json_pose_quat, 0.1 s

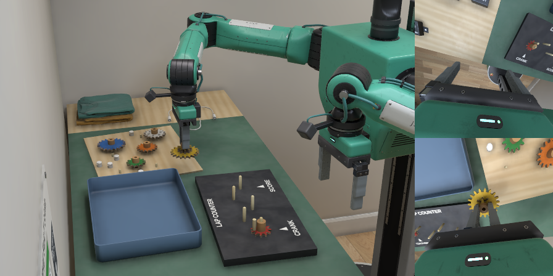R 554 -169 914, 1 -1 -100, -10 -100 0, 21. L 420 425 1058, 0 0 -100, 0 -100 0, 110. Base. Camera 982 1292 1630, -29 -86 -42, -95 33 -1
{"right": {"position": [0.554, -0.169, 0.914], "rotation": [0.002, 0.999, -0.048, 0.004], "gripper": 0.021}, "left": {"position": [0.420, 0.425, 1.058], "rotation": [0.001, 1.000, 0.000, -0.001], "gripper": 0.110}, "base": [0.000, 0.000, 0.000]}

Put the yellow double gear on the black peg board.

{"right": {"position": [0.544, -0.116, 0.915], "rotation": [-0.001, 0.999, -0.043, 0.004], "gripper": 0.001}, "left": {"rotation": [0.000, 1.000, 0.000, -0.001]}}
